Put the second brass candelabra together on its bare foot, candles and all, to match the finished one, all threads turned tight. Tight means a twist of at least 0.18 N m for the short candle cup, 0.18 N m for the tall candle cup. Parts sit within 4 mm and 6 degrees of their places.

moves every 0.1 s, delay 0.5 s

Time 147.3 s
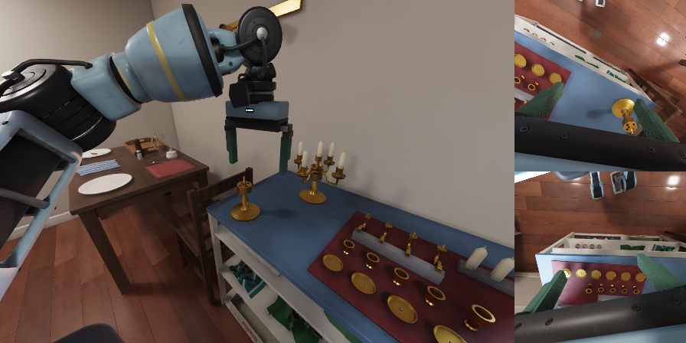C525 R557532254501600500413500549110e612505209 L498537335500600500412500548110e428507315 E529525

hold
R500497500e501502504 L500497500e501504504
R500490499e502502510 L500489499e504509510
R499482499e501497512 L500481500501500500500e506507511
R499476499501500500500e499491511 L499475500e508500508
R499473499e498488509 L499473499e506490503
R500474499e497485507 L500473499500500499500e503481498
R500478500e497483503 L500476499e501479496
R500481500500500499500e497483500 L500480500e501480496
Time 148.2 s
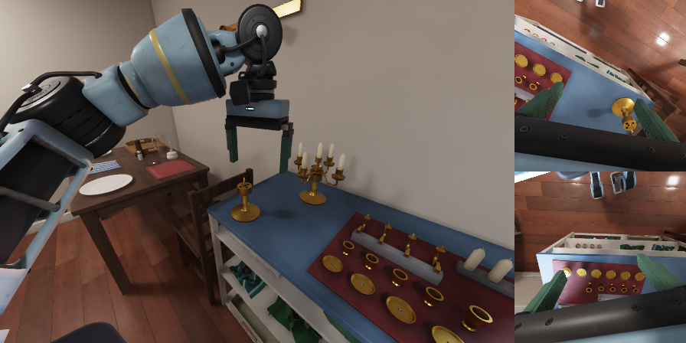C525 R557531254501600501413500549110e613508212 L499536335500600500412500548110e430511318 E529525

R500483500e498483499 L501484500e501482497
R500484501e499482497 L501486501e501482497
R501489502499500501500e500484495 L501491501500500501500e499483497
R502498502 L501500502499500501500
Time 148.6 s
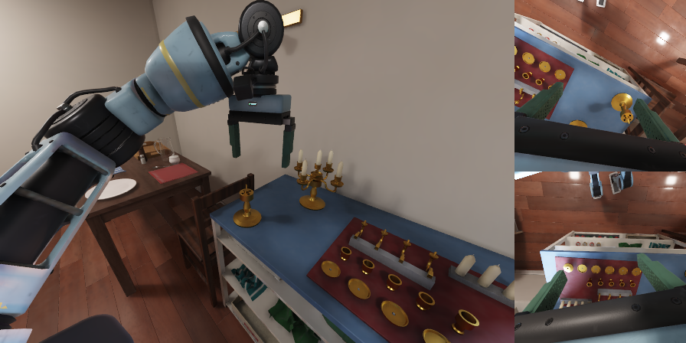C525 R559530257501600502413500549110e614514219 L500534338501600501412500548110e434517322 E529525

R501503502 L501504502
hold
hold
hold
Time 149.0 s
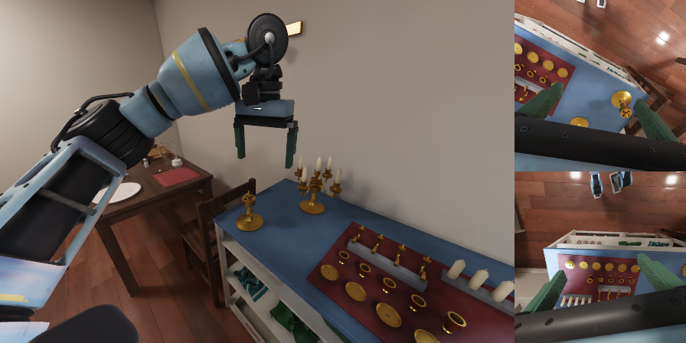C525 R561533261501600502413500549110e616516223 L503538343501600501412500548110e437520325 E529525

R500499499 B500500499
L500499500 B503500493
B508500482
B514499468
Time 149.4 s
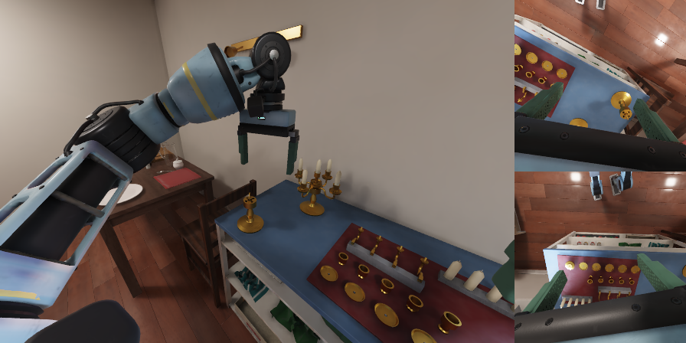C525 R562536263500600501413500549110e617518223 L504541344500600500412500548110e437521326 E529525

B519498456
B523497445
B527497437
B529497431
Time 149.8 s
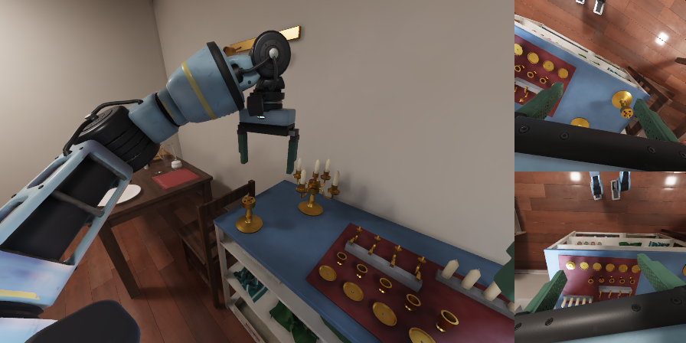C525 R562536263501600501413500549110e617517224 L504541344500600500412500548110e437521326 E529525

B530497427
B531497426
B531496427
B529496431
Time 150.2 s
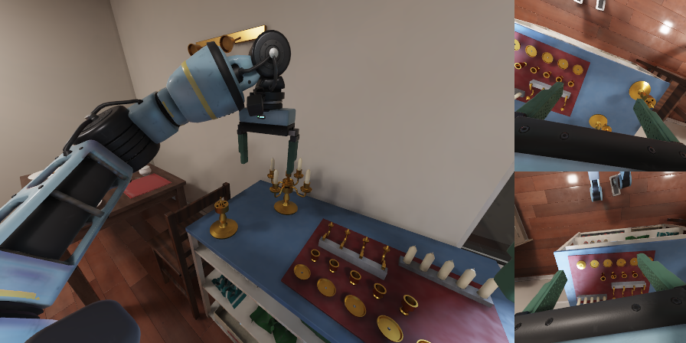C525 R562536263501600501413500549110e616517225 L504541344500600500412500548110e434521323 E529525

B526497438
B523498446
B518499456
B513499468
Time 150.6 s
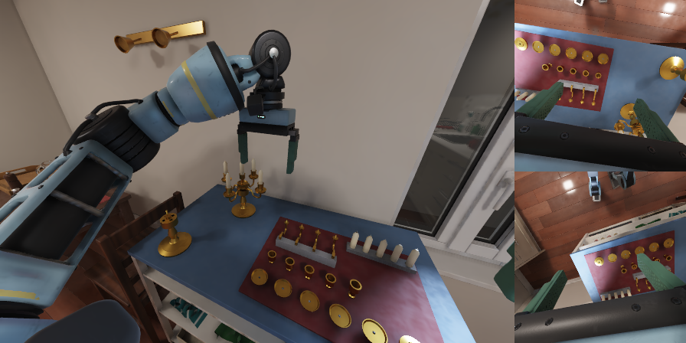C525 R562536263501600501413500549110e615517225 L504541344500600500412500548110e433521323 E529525

B508499481
hold
hold
hold
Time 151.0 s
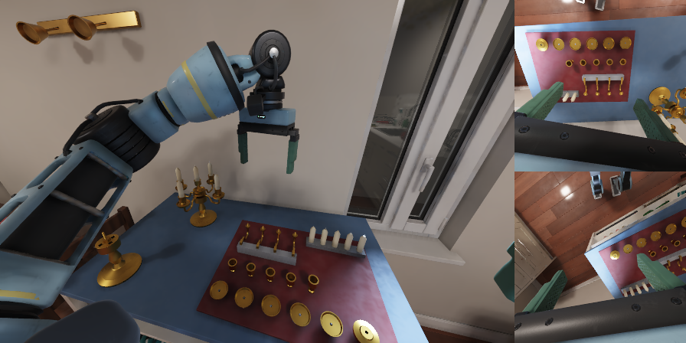C525 R562536263500600501413500549110e616517224 L504541344500600500412500548110e435520324 E529525

hold
hold
hold
E501510
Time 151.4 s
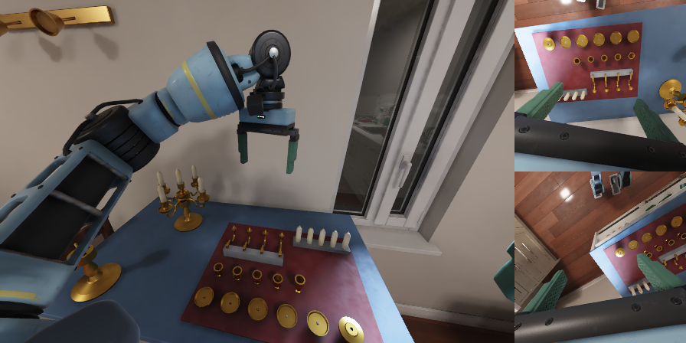C525 R562536263500600501413500549110e616517223 L504541344500600500412500548110e437520326 E529525

E502530
E503547
E503546
hold
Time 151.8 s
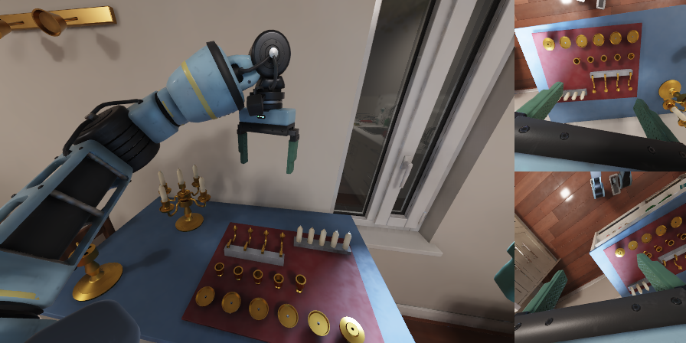C525 R562536263501600501413500549110e617517223 L504541344500600500412500548110e437520326 E529525

hold
hold
hold
hold
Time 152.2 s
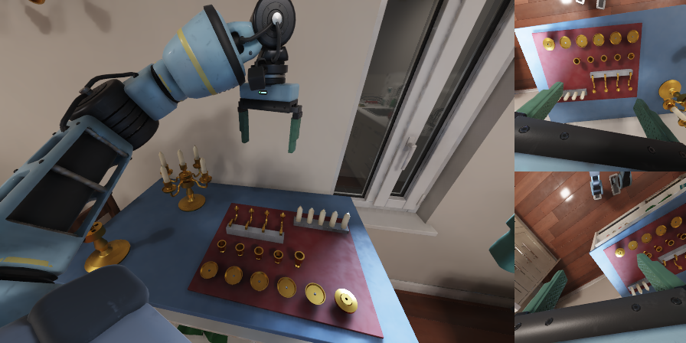C532 R562533263501600501413500550110e617514223 L505538345500600500413500549110e438518327 E530532

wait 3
L501500500
L503501499499499498500
L505502498499498497500
L507503497498498496500
L510503496497497495500e499500500
L512503496496496494500e498498499
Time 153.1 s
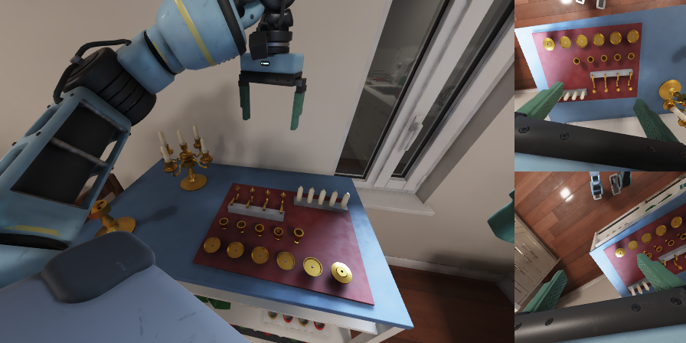C536 R563531263501600501413500550110e617513223 L505536345500600500413500549110e439516328 E530536

L514503494496495493500e498500500
L517504493495494491500e498502501
L519502492494493490500e497503501
L520502491492492490500e498503501
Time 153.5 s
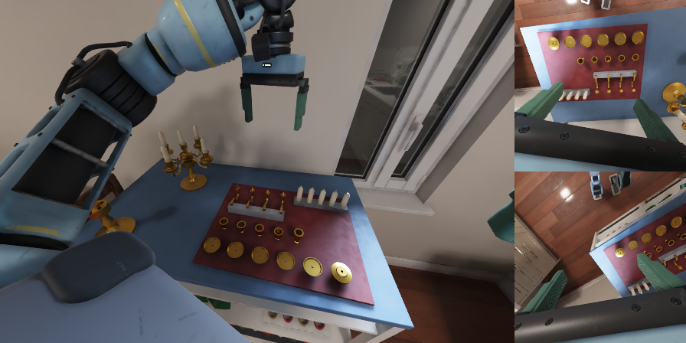C536 R563531263501600501413500550110e617513223 L507537345504600498412504547110e438517328 E530536

L522501490491492489500e497503501
L523500489490491488500e497505502
L525497488488489487500e496503501
L525497489486488487500e495503501
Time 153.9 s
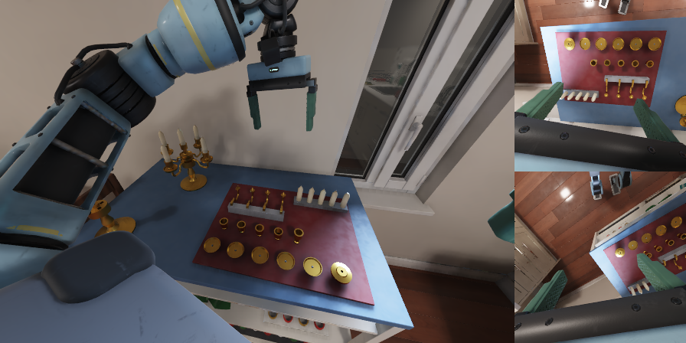C536 R563531263501600501413500550110e617513223 L514539342515599493410517540110e438517328 E530536

L526493489485487487500e495504501
L526491489483486487500e496503501
L526490490480485487500e496506502
L526484492479484487500e496506502
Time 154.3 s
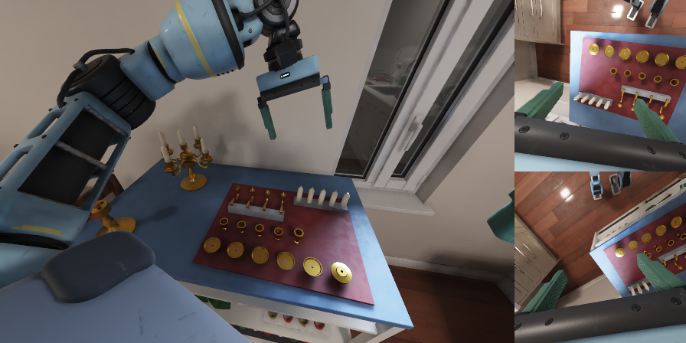C536 R563531264501600501413500550110e617513223 L523539338533593483410536525110e437518329 E530536

L526483495477483487500e495506501
L525481498475482487500e495506501
L522481502473482488500e495506501
L520478506471481488500e493505501
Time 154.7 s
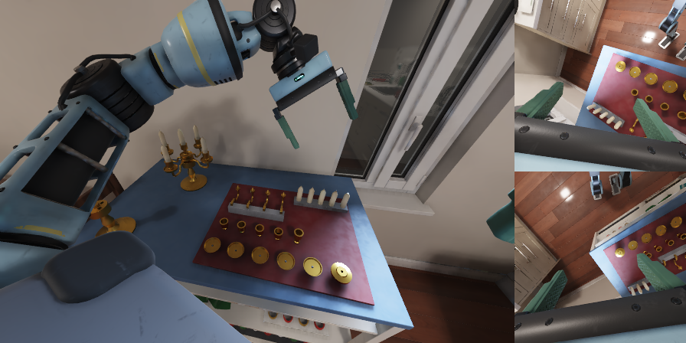C536 R563531263501600501413500550110e617513223 L535537333554579472417555497110e435520329 E530536

L518476511469481488500e494506502
L516478516467481488500e495506502
L513481523466480489500e494506502
L510481529465479489500e494505501
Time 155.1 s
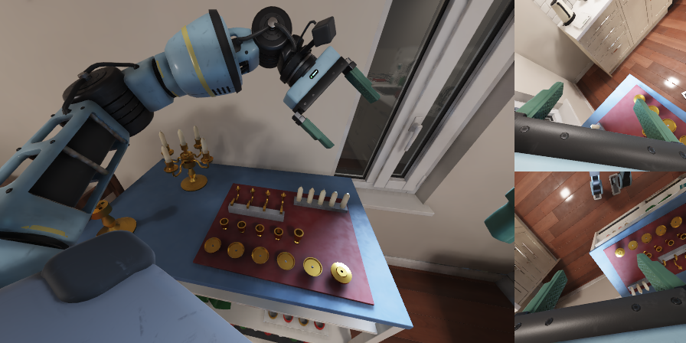C536 R563531264501600501413500550110e617513223 L548529331578552465438561451110e433523330 E530536

L506486533464480489500e494506501
L501490538464480489500
L497495543463479489500
L493501546463478488500
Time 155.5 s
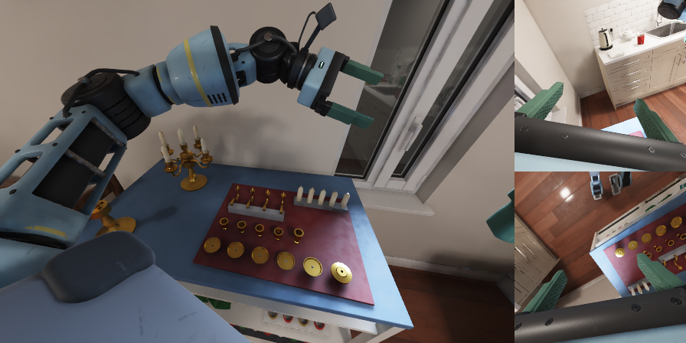C536 R563531264501600501413500550110e617513223 L555520335592525471463540416110e432524331 E530536

L489504546464478488500
L488502540467479488500
L491493526474483490500e499497499
L495487510482487494500e503494499
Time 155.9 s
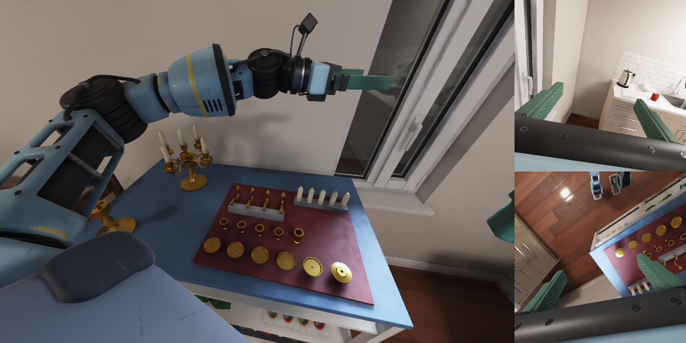C536 R563531264501600501413500550110e617513223 L557513350600499495495492400110e429526331 E530536

L498487501487489498500e505490499
L498492501486490500500e505491499
L492510516476487499500e503498500
L478535541461480494500e502510503
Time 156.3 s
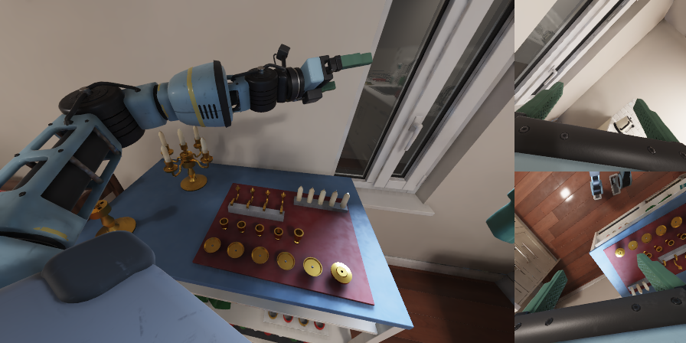C536 R563531264501600501413500550110e617513223 L553514369594488531518440422110e427528331 E530536

L464561560451473489500e499520505
L455574561448469486500e497524505
L450579549450467486500e498526505
L449581535454467488500e497525504
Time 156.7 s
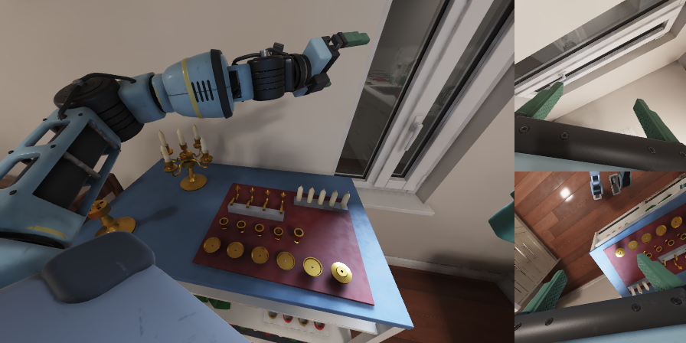C536 R563531263501600501413500550110e617513223 L551509372586493550526422444110e429525331 E530536

L449579522457466489500
L450577511459466491500
L451572501462466493500
L453567492465467496500
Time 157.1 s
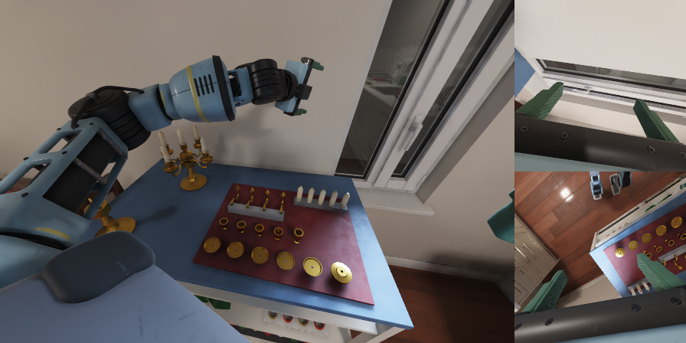C536 R563531263501600501413500550110e617513223 L537532393564525572520403516110e429532332 E530536

L456560486468468498500
L460552482471470499500
L465543481475472499500
L469534482479474500500
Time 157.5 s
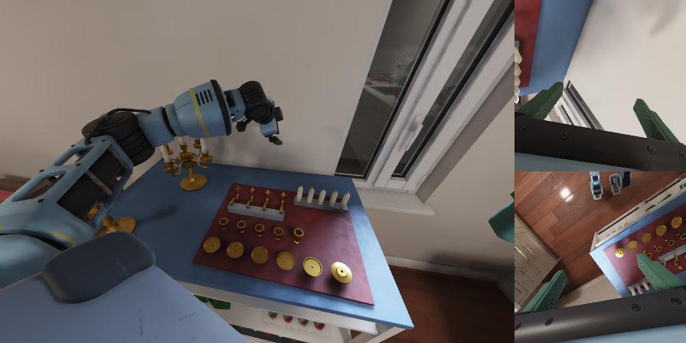C536 R563531263501600501413500550110e617513223 L515567404535565567479436574110e427542333 E530536

L473527484483476501500
L477522486486479501500e496512498
L480517487488481501500
L483514489489483501500
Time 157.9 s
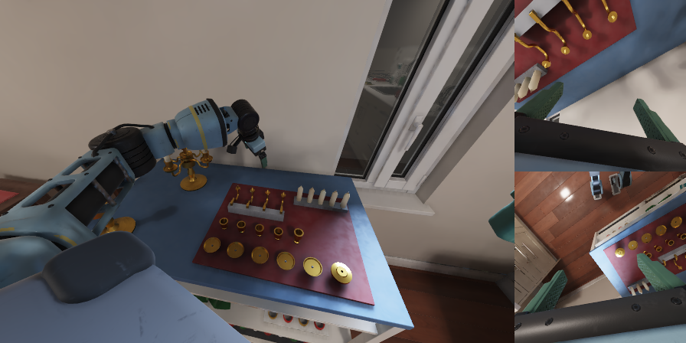C536 R563531263501600501413500550110e617513223 L495594399513591539439477576110e425550333 E530536

L485512491491485501500
L487510492493487501500
L489508493494490501500
L492506494495492501500
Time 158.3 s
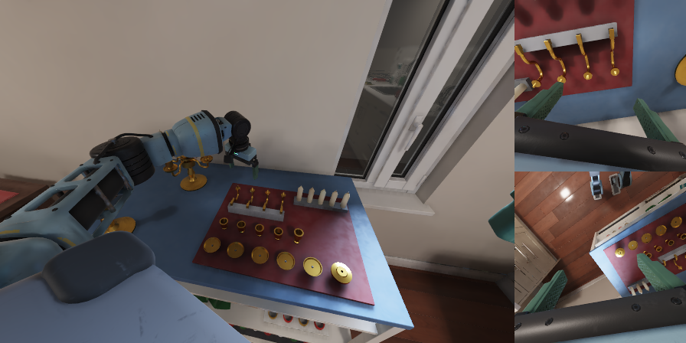C536 R563531263501600501413500550110e617513223 L483607391504599516415495552110e423556333 E530536

L494504496496494501500
L496503497497496501500
L498502498498498501500
L499501499
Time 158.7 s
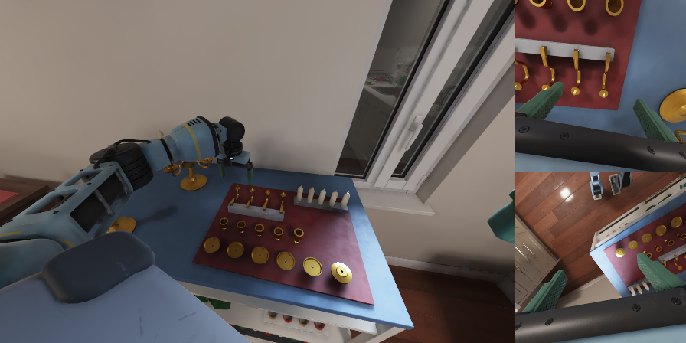C536 R563531263501600501413500550110e617513223 L476612387500600502405500531110e421558332 E530536

hold
hold
hold
hold
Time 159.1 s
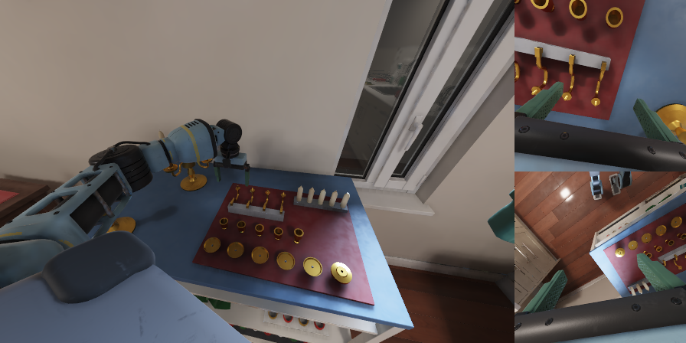C536 R563531263501600501413500550110e617513223 L474614385499600496402500521110e421559332 E530536

L500509500500499500460
L500519500501499500460
L500526500500500500460
L500526500500500499460
L500523500500500499460
L500518500501500500470
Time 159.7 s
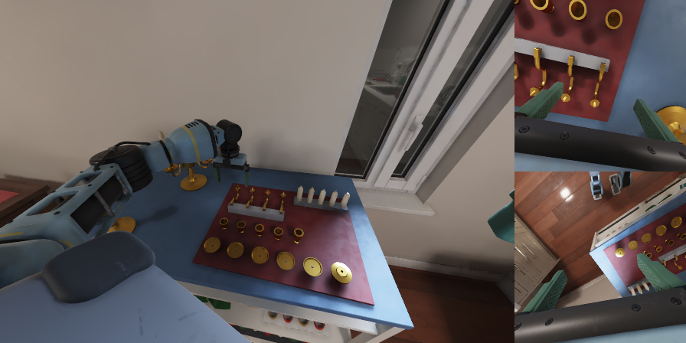C536 R563531263501600501413500550110e617513223 L473615385499600495402500521110e421559332 E530536

L500510500
hold
hold
hold
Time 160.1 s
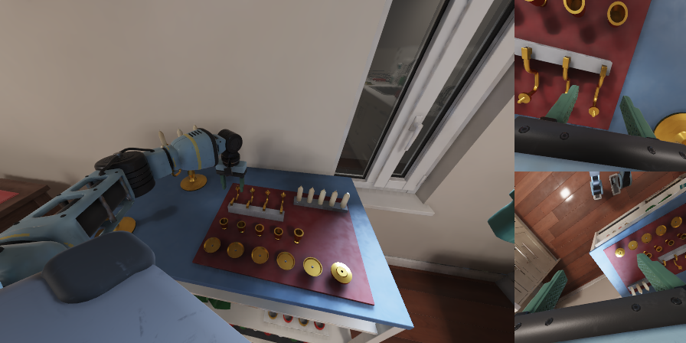C536 R563531263501600501413500550110e617513223 L473624385499600495402500520059e421564331 E530536

hold
L501509501
L501518502
L501522501
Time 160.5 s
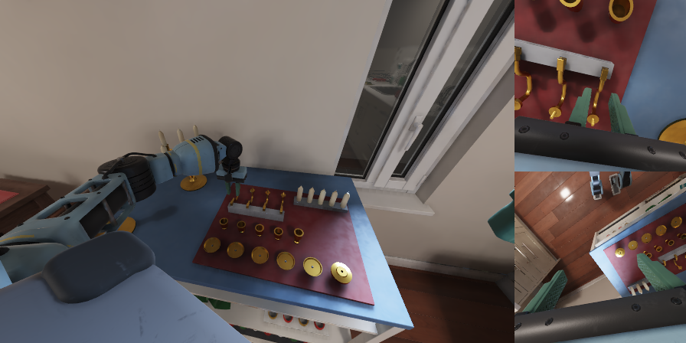C536 R563531263501600501413500550110e617513223 L473629385499600496402500520029e422566331 E530536

L500520501
L500518500500500499500
L500515499
L500509499
hold
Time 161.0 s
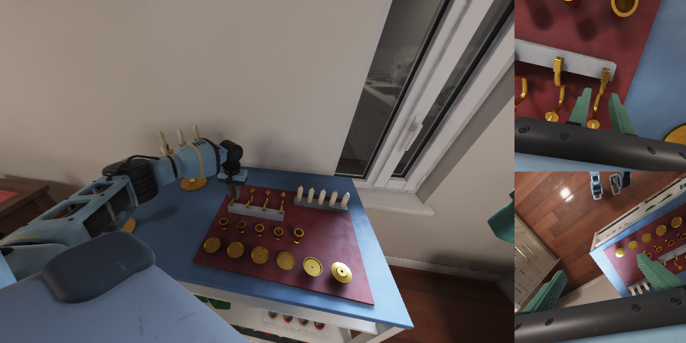C536 R563531263501600501413500550110e617513223 L473634385499600496402500520029e423568331 E530536

L500500500
L500500500500500500472
hold
hold
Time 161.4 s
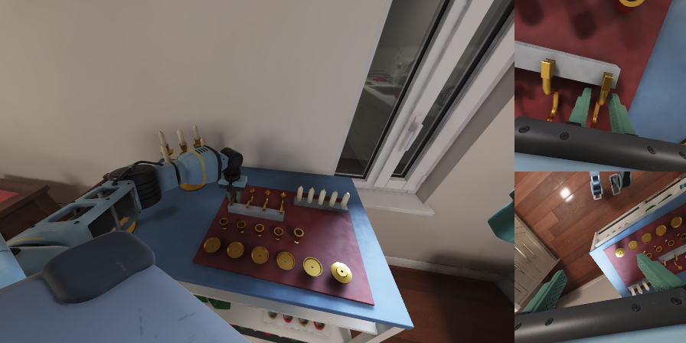C536 R563531263501600501413500550110e617513223 L473642385500600496402501520029e424571330 E530536

L500500500
hold
hold
L500489500
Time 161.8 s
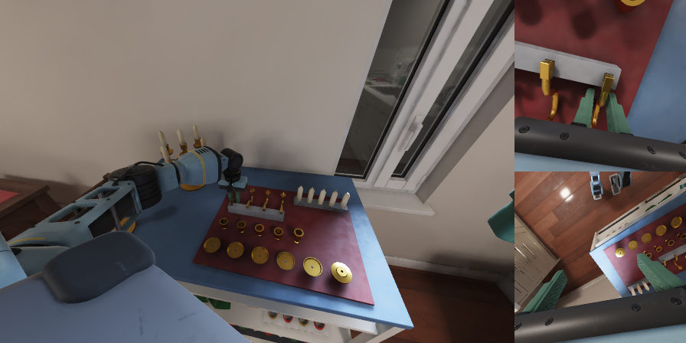C536 R563531263501600501413500550110e617513223 L474642385500600496402501520013e424572330 E530536

L500476501
L500467502
L499465501e496483504
L494466500
L486467498
L474470495500501500500
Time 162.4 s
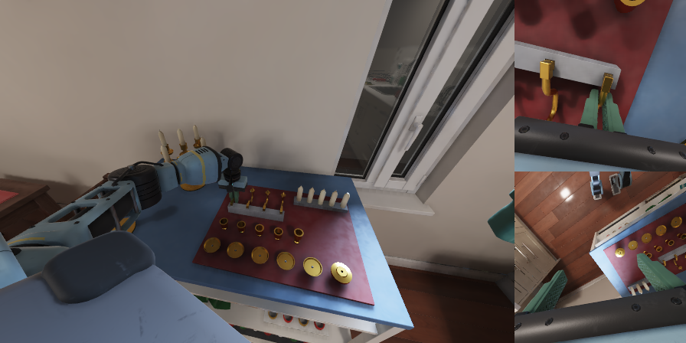C536 R563531263501600501413500550110e617513223 L473641385500600496402501520009e424571330 E530536

L464470493500502500500
L458473491500502500500
L456474491500502500500
L455474491500502500500
